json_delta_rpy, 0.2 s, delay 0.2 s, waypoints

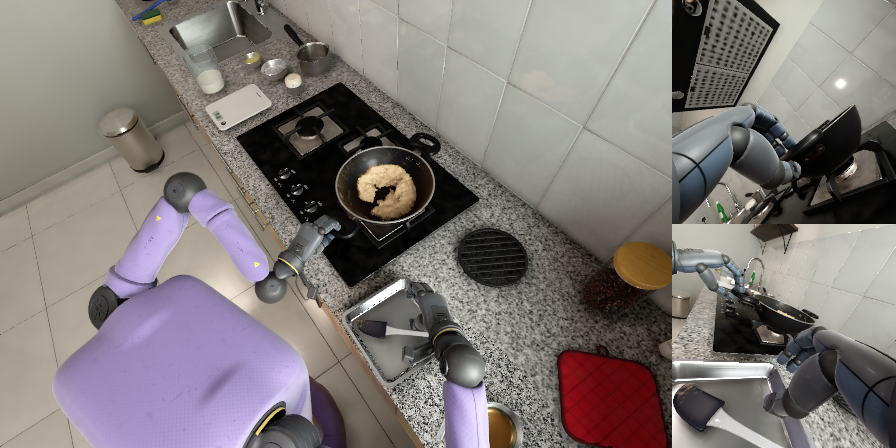R 480 -316 91, 8 43 -90, 85 45 29, 42, tips 17 12 106, 26 69 106, 7 69 106. L 537 -60 128, 82 -2 -57, -57 2 -82, 15, tips 17 -21 106, 26 -52 107, 7 -52 107. Camera 201 -420 891, 39 39 -83, 57 -81 -12

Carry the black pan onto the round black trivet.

{"right": {"position": {"x": 10.8, "y": 4.0, "z": 6.6}, "rotation": {"roll": 1.3, "pitch": -6.2, "yaw": 6.7}, "grip": 0.51, "thumb": {"thumb_x": 0.2, "thumb_y": 0.6, "thumb_z": 0.0}, "index": {"index_x": 0.0, "index_y": -0.7, "index_z": 0.0}, "middle": {"middle_x": 0.0, "middle_y": -0.6, "middle_z": -0.2}}, "left": {"position": {"x": 0.7, "y": 3.8, "z": -0.4}, "rotation": {"roll": 0.0, "pitch": 0.1, "yaw": 0.0}, "grip": 0.16, "thumb": {"thumb_x": 0.2, "thumb_y": -0.1, "thumb_z": 0.0}, "index": {"index_x": 0.0, "index_y": 5.4, "index_z": -0.2}, "middle": {"middle_x": 0.0, "middle_y": -2.0, "middle_z": -0.4}}}
